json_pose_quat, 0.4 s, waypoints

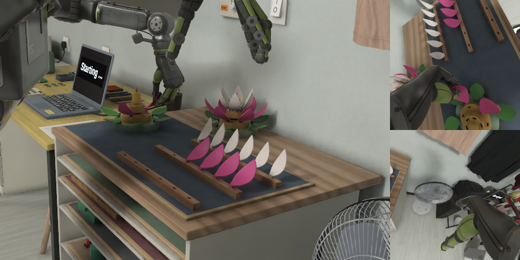R 422 -379 387, 0 -1 -100, 100 0 0, 96, tips 15 -12 123, 21 106 124, 4 106 125, -13 107 122, -28 104 102. L 353 420 118, -34 31 -89, -65 60 46, 0, tips 15 -42 124, 23 -54 125, 6 -53 125, -10 -42 56, -22 -41 51. Base. Camera 334 -1085 493, 9 95 -29, 100 -8 4
{"right": {"position": [0.422, -0.379, 0.387], "rotation": [0.003, 0.707, 0.707, -0.002], "gripper": 0.096, "thumb": [0.015, -0.012, 0.123], "index": [0.021, 0.106, 0.124], "middle": [0.004, 0.106, 0.125], "ring": [-0.013, 0.107, 0.122], "little": [-0.028, 0.104, 0.102]}, "left": {"position": [0.353, 0.420, 0.118], "rotation": [0.095, 0.390, -0.890, -0.216], "gripper": 0.000, "thumb": [0.015, -0.042, 0.124], "index": [0.023, -0.054, 0.125], "middle": [0.006, -0.053, 0.125], "ring": [-0.010, -0.042, 0.056], "little": [-0.022, -0.041, 0.051]}, "base": [0.000, 0.000, 0.000]}

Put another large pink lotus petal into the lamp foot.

{"left": {"position": [0.342, 0.445, 0.119], "rotation": [0.079, 0.315, -0.921, -0.216], "thumb": [0.017, -0.058, 0.118], "index": [0.022, -0.046, 0.122], "middle": [0.006, -0.045, 0.121], "ring": [-0.011, -0.042, 0.056], "little": [-0.021, -0.040, 0.052]}}
